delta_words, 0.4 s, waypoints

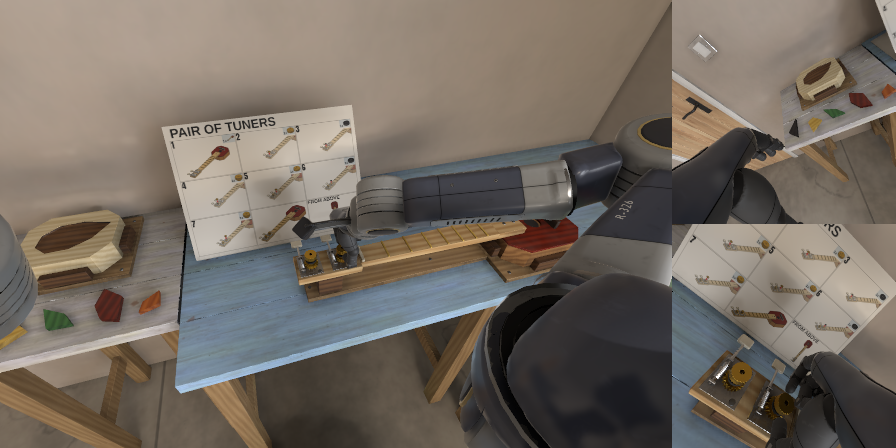R 16 474 422, 1 100 0, -28 0 96, 18, tips 17 23 106, 17 70 108, 6 44 74, -10 41 66, -22 40 59. L -537 304 42, 0 100 0, 53 0 -85, 96, tips 15 12 123, 21 -106 124, 4 -106 125, -13 -107 122, -28 -104 102. Base. Camera 1372, 0 68 73, 100 0 0

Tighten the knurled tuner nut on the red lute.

R away 2 ccw 34 tipleft 1 close 5t500505500i501495500m500500500r500500499l501500500 L right 0 B500500500
